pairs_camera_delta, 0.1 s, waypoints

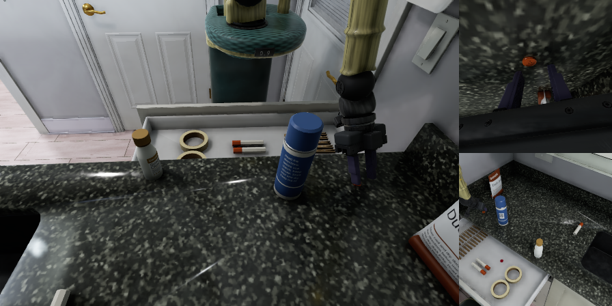R 329 58 583, 21 95 21, 93 -26 27, 38. Camera 1411, 1 -71 -70

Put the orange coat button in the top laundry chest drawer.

position x=-5 y=+6 z=+4
